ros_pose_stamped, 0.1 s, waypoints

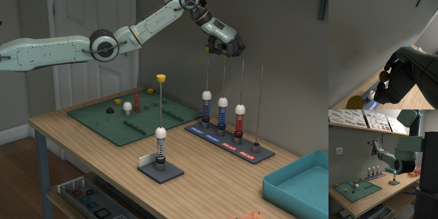R 835 -422 340, 26 11 -96, 39 -92 0, 24, tips 22 26 129, 22 86 130, 8 52 88, -13 49 78. Base. Camera -579 -1685 947, 60 69 -40, 75 -66 1
pose: {position: {x: 0.8346, y: -0.4216, z: 0.3400}, orientation: {x: -0.970, y: -0.196, z: -0.138, w: 0.026}}
gripper: {position: 0.0240}
thumb: {thumb_x: 0.0219, thumb_y: 0.0262, thumb_z: 0.1287}
index: {index_x: 0.0223, index_y: 0.0862, index_z: 0.1302}
middle: {middle_x: 0.0079, middle_y: 0.0523, middle_z: 0.0882}
ring: {ring_x: -0.0133, ring_y: 0.0488, ring_z: 0.0783}
base: {forward: 0.0000, left: 0.0000, turn_left: 0.000}

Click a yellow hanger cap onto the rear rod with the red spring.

pose: {position: {x: 0.8240, y: -0.4225, z: 0.3397}, orientation: {x: -0.970, y: -0.196, z: -0.138, w: 0.026}}
gripper: {position: 0.0238}
thumb: {thumb_x: 0.0218, thumb_y: 0.0264, thumb_z: 0.1287}
index: {index_x: 0.0227, index_y: 0.0864, index_z: 0.1303}
middle: {middle_x: 0.0079, middle_y: 0.0525, middle_z: 0.0894}
ring: {ring_x: -0.0133, ring_y: 0.0488, ring_z: 0.0790}
